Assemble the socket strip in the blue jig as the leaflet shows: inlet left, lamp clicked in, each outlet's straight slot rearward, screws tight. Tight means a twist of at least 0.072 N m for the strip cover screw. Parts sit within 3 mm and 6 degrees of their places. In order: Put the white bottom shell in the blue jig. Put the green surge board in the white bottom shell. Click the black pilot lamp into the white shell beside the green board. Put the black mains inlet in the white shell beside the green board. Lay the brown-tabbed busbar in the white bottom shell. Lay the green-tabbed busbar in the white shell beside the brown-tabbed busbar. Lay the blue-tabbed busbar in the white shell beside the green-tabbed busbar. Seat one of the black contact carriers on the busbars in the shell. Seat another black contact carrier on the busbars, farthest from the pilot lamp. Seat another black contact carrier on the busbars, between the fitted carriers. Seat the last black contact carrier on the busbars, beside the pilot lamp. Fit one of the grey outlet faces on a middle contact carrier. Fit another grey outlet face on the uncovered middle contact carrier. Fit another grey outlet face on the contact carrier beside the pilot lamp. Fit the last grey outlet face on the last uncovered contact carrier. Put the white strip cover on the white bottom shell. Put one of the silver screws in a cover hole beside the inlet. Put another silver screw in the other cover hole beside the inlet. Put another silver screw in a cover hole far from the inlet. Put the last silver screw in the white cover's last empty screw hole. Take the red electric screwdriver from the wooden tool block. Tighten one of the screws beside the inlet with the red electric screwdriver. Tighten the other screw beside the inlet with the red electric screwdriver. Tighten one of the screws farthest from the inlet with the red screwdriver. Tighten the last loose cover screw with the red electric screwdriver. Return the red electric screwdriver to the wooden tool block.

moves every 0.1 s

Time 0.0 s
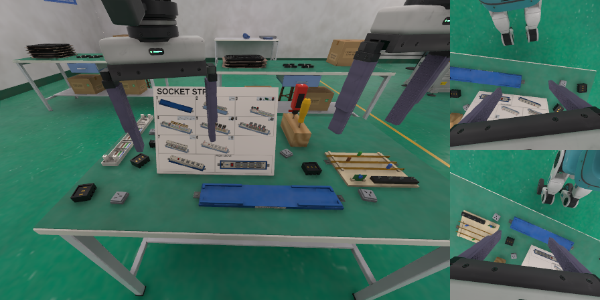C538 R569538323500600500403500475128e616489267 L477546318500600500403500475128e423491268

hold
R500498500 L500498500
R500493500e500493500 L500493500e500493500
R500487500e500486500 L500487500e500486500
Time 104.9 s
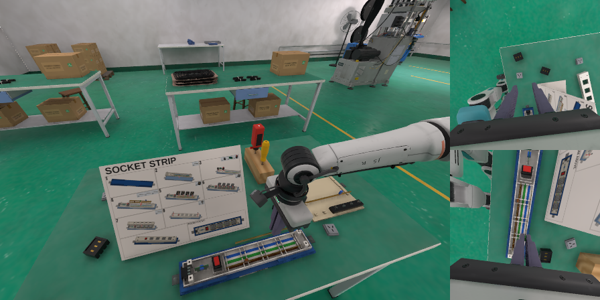C538 R537622311501600501474499597004e606528303 L402571276500600500474500597040e368527213

R480515480
R490521489
R497524496
R500519500
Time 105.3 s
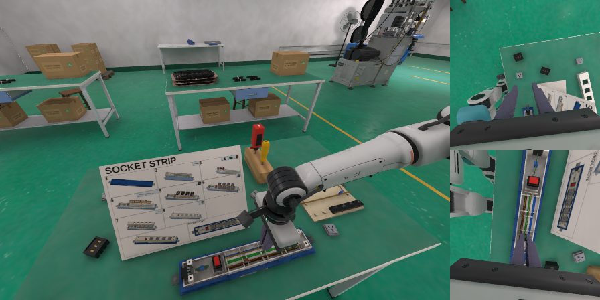C538 R531630305500600500474500597004e599532307 L402571276500600500474500597040e368527213

R500513501
hold
R500502500
R500500500
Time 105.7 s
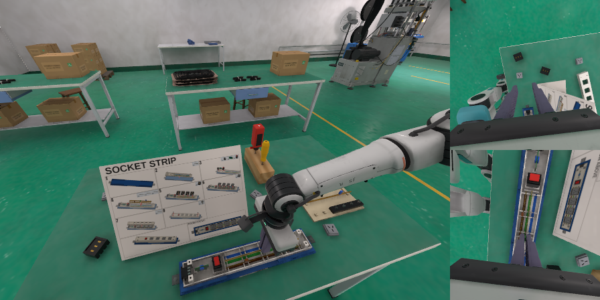C538 R531634305500600501474499597004e599534308 L402571276500600500474500597040e368527213

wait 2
R500501500
R500503500
R500504499500501501500
R500504499
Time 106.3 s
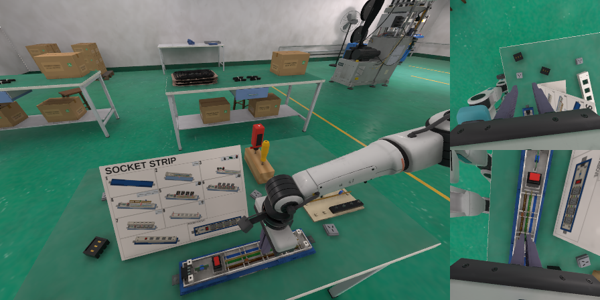C538 R531635305500600501475499597004e599535308 L402571276500600500474500597040e368527213

R500504500
R500504500
hold
hold
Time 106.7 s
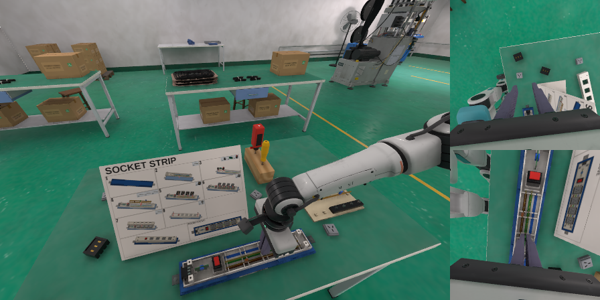C538 R531637305499600501475499597004e599536308 L402571276500600500474500597040e368527213

R500500500
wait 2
R500502500
R500503500
R500503500
hold
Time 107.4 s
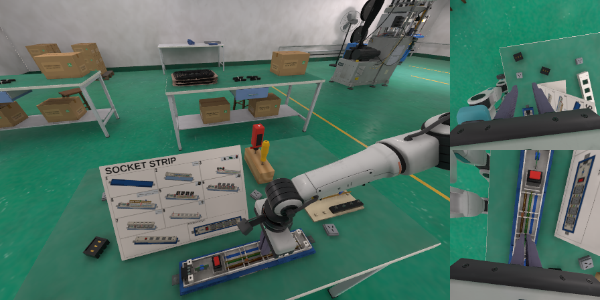C538 R531637305500600501475499597004e598536308 L402571276500600500474500597040e368527213

hold
R500501500500500500511
hold
hold
hold
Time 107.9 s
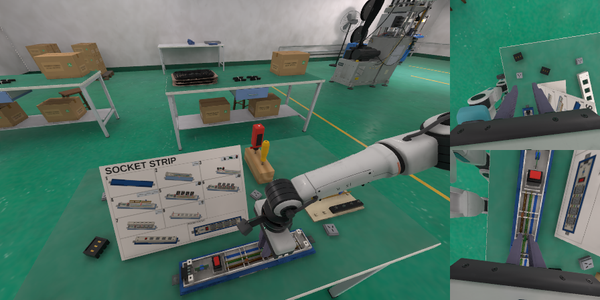C538 R531638305500600501475499597015e598536308 L402571276500600500474500597040e368527213

hold
hold
hold
hold
R500495500e499495500
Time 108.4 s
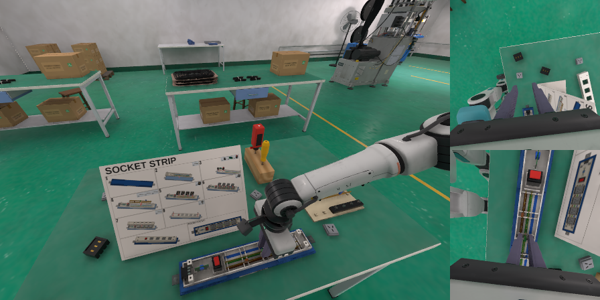C538 R531638305500600501475499597015e598536308 L402571276500600500474500597040e368527213

R501489500e502491499
R503483502
R509480506500500500505
R520483512
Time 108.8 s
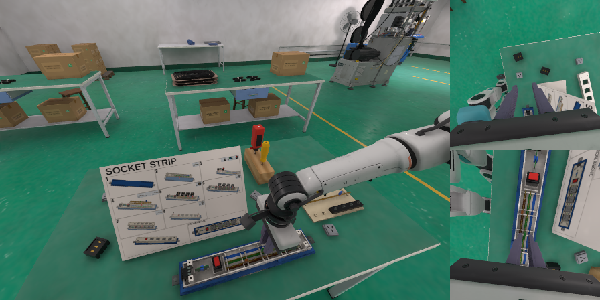C538 R533632306500600501475499597015e602533306 L402572275500600500474500597040e368527212

R530489519
R538495524
R542498526
R544500526
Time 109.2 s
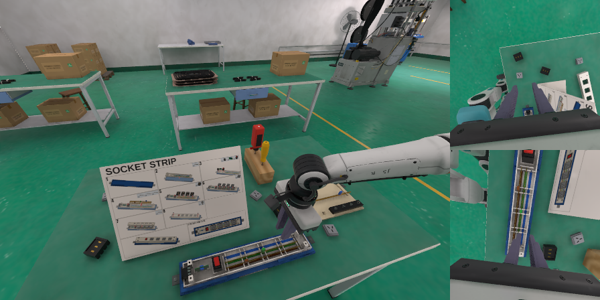C538 R548629316499600501475499597020e615532295 L402572275500600500474500597040e368527212

R544501526e523508475
R544500527
R544500527
R544500528
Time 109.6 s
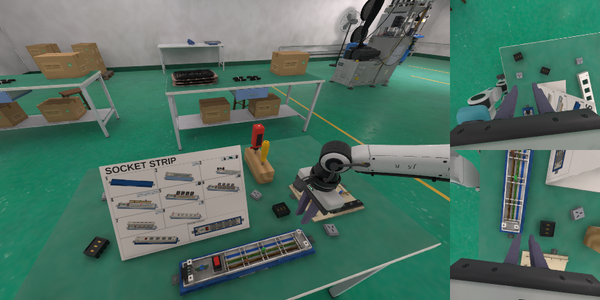C538 R568628328499600501475499597020e624534285 L402571276500600500474500597040e368527213

R544500527
R544500527500499499500
R544500526
R544500526
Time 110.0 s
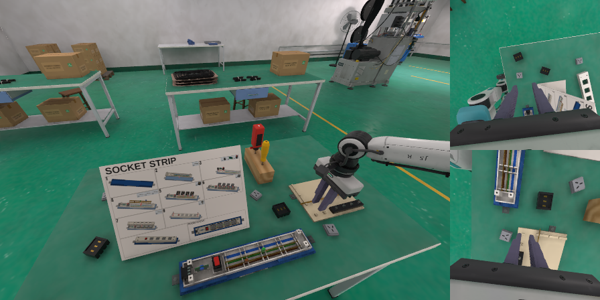C538 R584628339499600500474500597020e627536281 L402571276500600500474500597040e368527213

R543500527
R543500528e495499507
R543500527e493498511
R543501526
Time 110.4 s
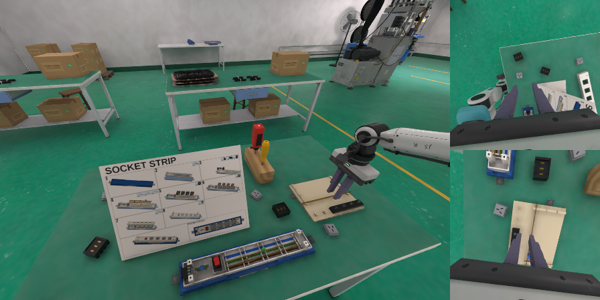C538 R606628352499600500474500597020e625535284 L402571275500600500474500597040e368527213

R540502525
R532508520
R523513514500500499500
R513514507
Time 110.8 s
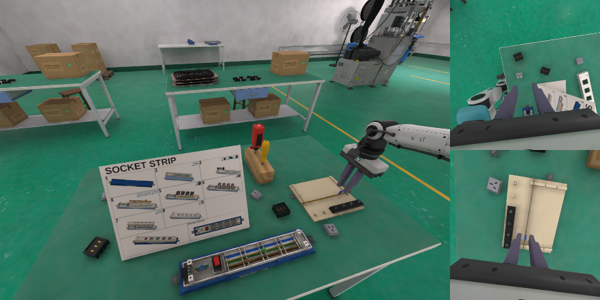C538 R620631361499600499474500597020e620538290 L402571276500600500474500597040e368527213

R504512503
R500507501
hold
hold
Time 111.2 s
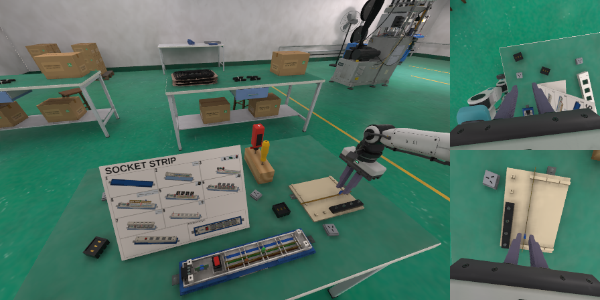C538 R621634361500600500474500597020e619539292 L402571276500600500474500597040e368527213

R500501500
R500503500
R500507500
R500510500
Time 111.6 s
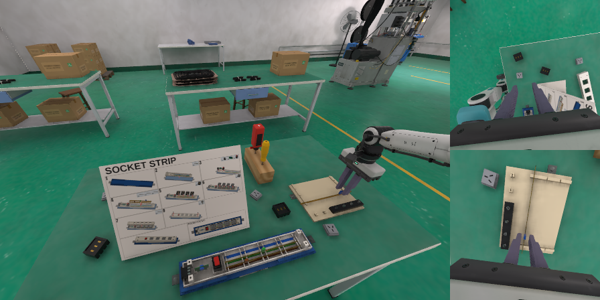C538 R621637361500600500474500597020e619540292 L402571276500600500474500597040e368527213

R500510499
R500507500
hold
hold
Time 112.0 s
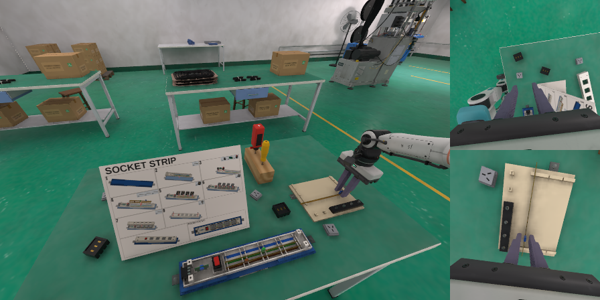C538 R621639361500600500474500597020e618541293 L402571276500600500474500597040e368527213

R500500500500501500479
R500500500
hold
hold
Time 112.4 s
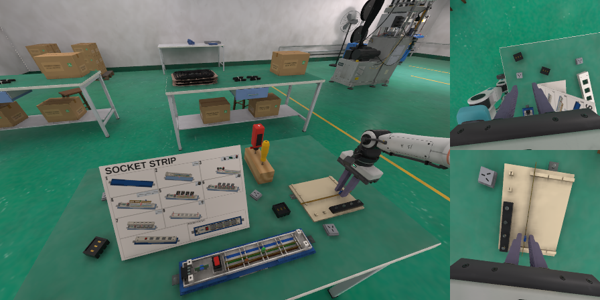C538 R621639361500600500475500597008e618541293 L402571276500600500474500597040e368527213

hold
hold
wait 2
R500497500
R500492500
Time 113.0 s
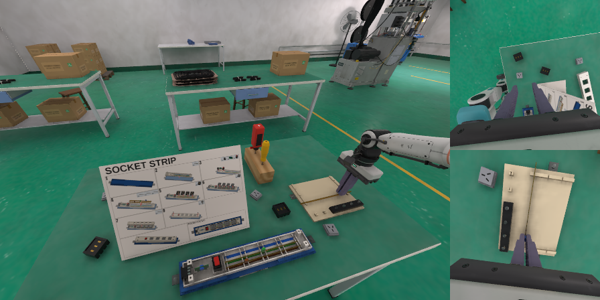C538 R621639361500600500475500597004e618541293 L402571276500600500474500597040e368527213

R500483500
R499475499
R495469497
R488468492
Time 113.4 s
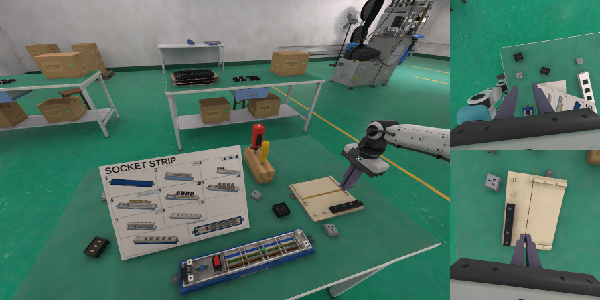C538 R620629361500600500475500597004e621537289 L402571276500600500474500597040e368527213

R477476485
R467487478e512493482
R459495474e510496485
R455499472e507496488
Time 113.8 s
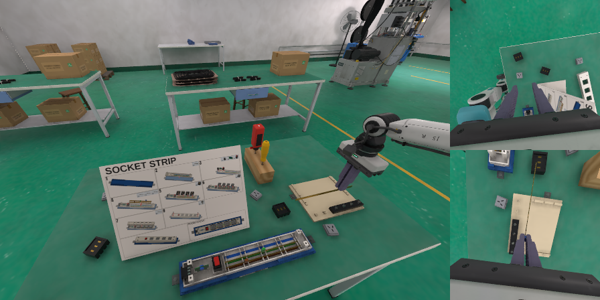C538 R607622352501600501475500597004e626534282 L402571276500600500474500597040e368527213

R454500471
R454500471
R454500471500499501500
R454501471
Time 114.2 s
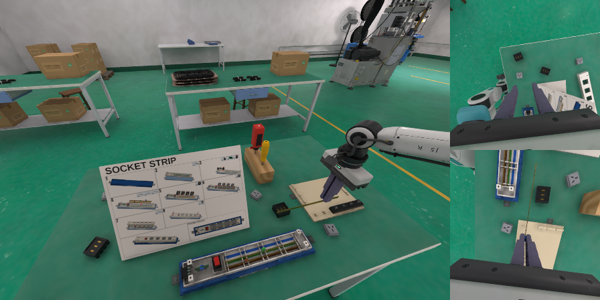C538 R587622339501600501474499597004e628534280 L402571276500600500474500597040e368527213

R453500471
R453500471
R454500471e491495514
R454500471e486493519
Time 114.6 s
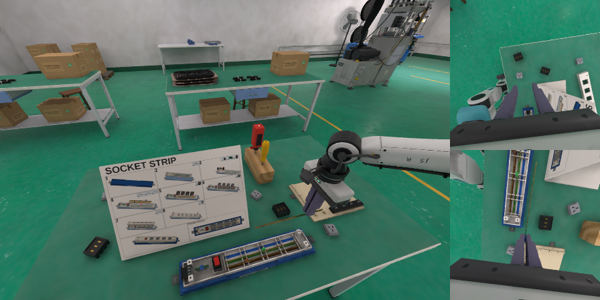C538 R567622326500600501474499597004e625533284 L402571276500600500474500597040e368527213

R455500472e483494522
R457502473e480496524
R465508478e482500521
R475514484e484504517
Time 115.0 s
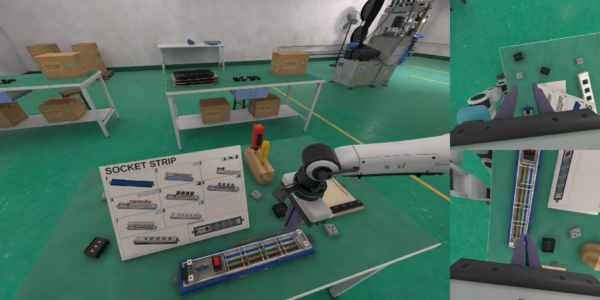C538 R549623315501600501474499597004e617531294 L402571276500600500474500597040e368527213

R486521491e489507512
R495524497500500501500e494507507
R500520500
R500513500
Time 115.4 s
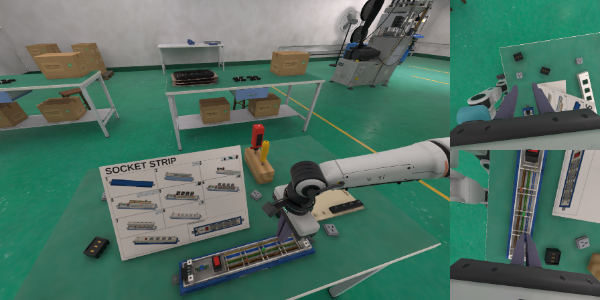C538 R545633312500600500474500597004e612534298 L402571276500600500474500597040e368527213

R500507500
hold
hold
hold
R500501500
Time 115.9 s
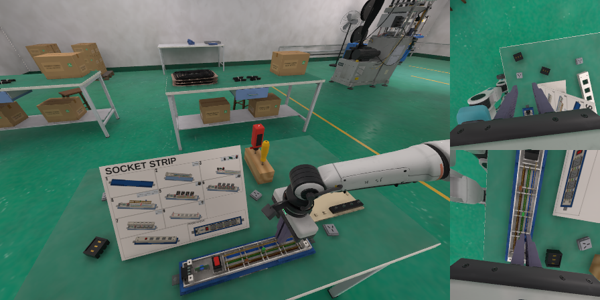C538 R545634312500600501474499597004e612535298 L402571276500600500474500597040e368527213

R500503500
R500504500
R500505500
R500505500
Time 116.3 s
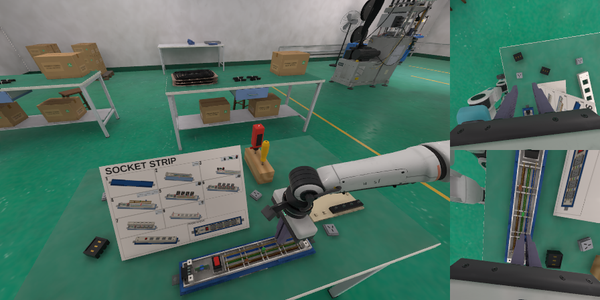C538 R545636312500600501474499597004e612536299 L402571276500600500474500597040e368527213

R500504500
hold
hold
hold
R500502500
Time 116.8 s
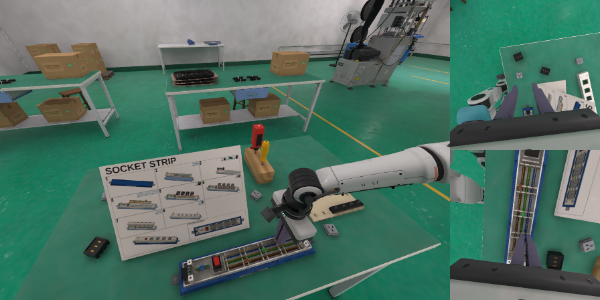C538 R545637312500600501474499597004e612536299 L402571276500600500474500597040e368527213

R500503500
hold
R500501500
hold
hold
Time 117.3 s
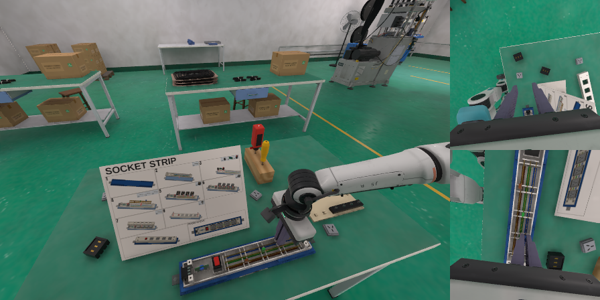C538 R545638312500600501474499597004e611537299 L402571276500600500474500597040e368527213

R500501500500501500511
hold
hold
hold
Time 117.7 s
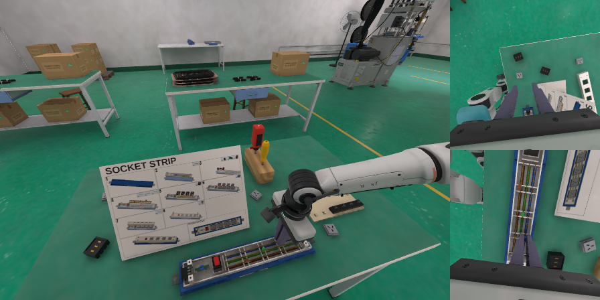C538 R545638312500600501475499597015e611537299 L402571276500600500474500597040e368527213

hold
R500500500
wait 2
R500495500 L499503502500496500529
R500489500 L499508505500490500500
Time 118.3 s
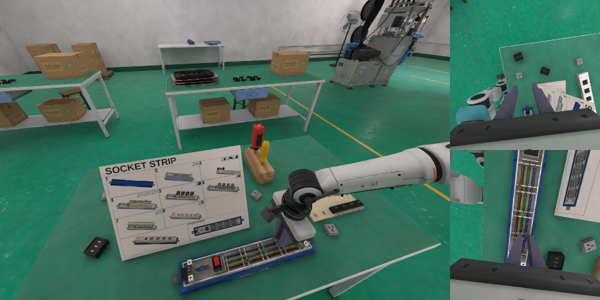C538 R545637312500600501475499597015e612537299 L402572276500600500472500596040e368527213

R502478501 L499514508500482500500
R504468501 L499518510500475500500
R509460502 L499521512500471500500
R513455503e517484481 L498522513500470500500
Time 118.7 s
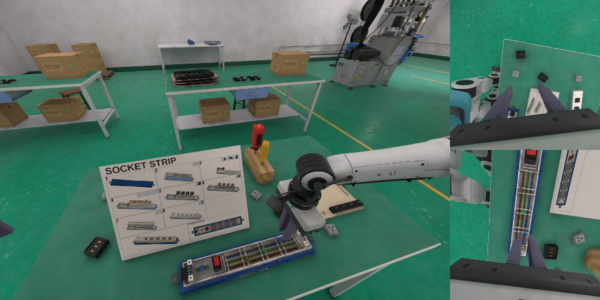C538 R547624313500600501475499597015e616532294 L402579280500600500440500580069e368528215

R516452504e517485479 L498523513500470500500e501501508
R518451505e516489478 L498523513500469500500e500500508
R519451505e514491480 L498522513501469501500e500501506
R519451505 L499523512501469500500
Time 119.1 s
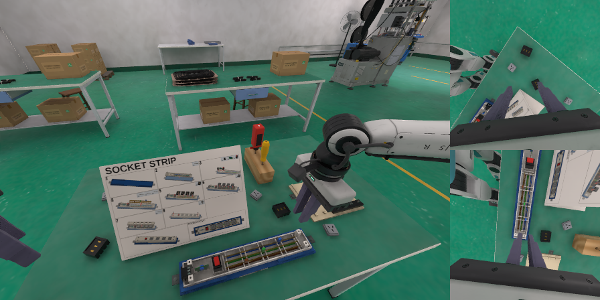C538 R555603315499600501475499597015e624527285 L401589286500600500411500545069e368529219

R519451505 L499523513500469500500
R519451505 L498523513500470500500
R519453505 L498522513501470500500
R517457505 L498522513501469500500
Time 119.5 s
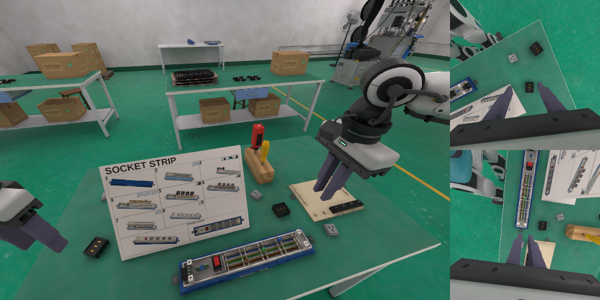C538 R563581317499600501475499597015e628525279 L400599291500600500400500499069e369531223

R512467504499500499500 L499523513500469500500
R508479503 L498523513500469500500e503502513
R504490501 L498523513501469500500
L498522513501470500500
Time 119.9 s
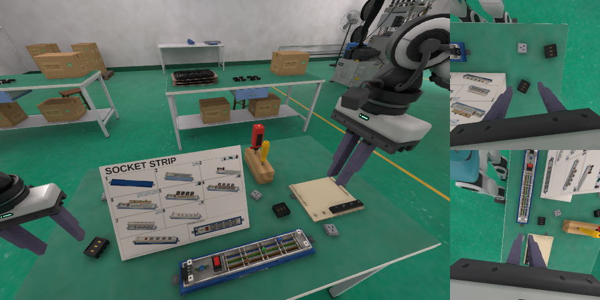C538 R567571318499600500475500597015e628523278 L399610297500600500411500453069e370532229

L499522512500470500500
L498522513500469500500
L498523513501469500500
L498523513501470500500e505504513
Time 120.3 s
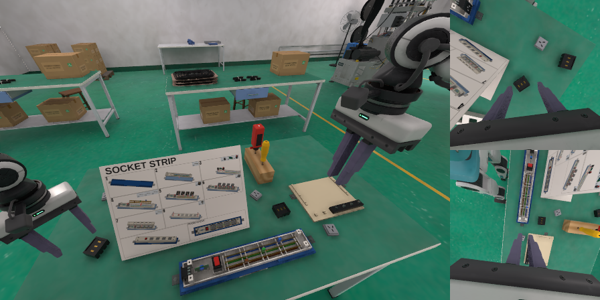C538 R567571318500600500475500597015e627523278 L398620303500600500442500419069e372536235

L498523512500472500500
L499524511500475500500
L500527507501482501500
L499526504501490501500
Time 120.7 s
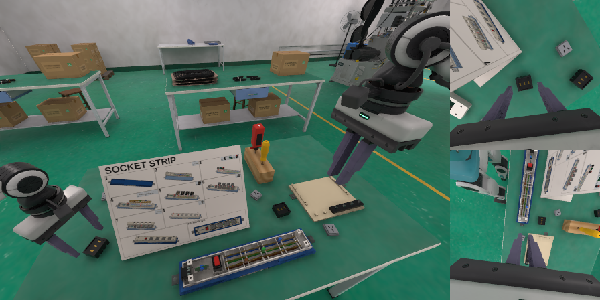C538 R567571318500600500475500597015e627523278 L398631307500600499475499403069e374539240

L499521502501496500500
L500514501
L500507500500500500500
L500502500
